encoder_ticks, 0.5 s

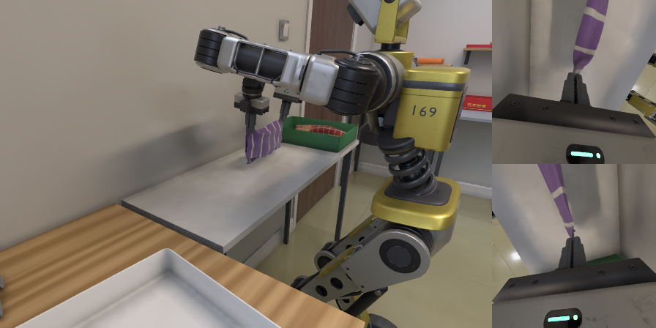R joints 73 58 -67 103 -95 90 -48, 466 -254 154, 12 15 -98, 99 2 13, 2. L joints 103 14 -104 92 -84 70 -11, 458 -19 154, 14 -13 -98, -99 -5 -14, 3. Torso joints 336. Base. Camera -150 805 413, 57 -75 -35, -79 -61 1
2882,2703,1290,3223,962,3071,1499,2,3217,2210,865,3096,1090,2844,1923,3,336,0,0,2048

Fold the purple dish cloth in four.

2830,2733,1284,3272,858,2947,1525,0,3214,2203,813,3140,943,2776,2030,0,336,0,0,2048
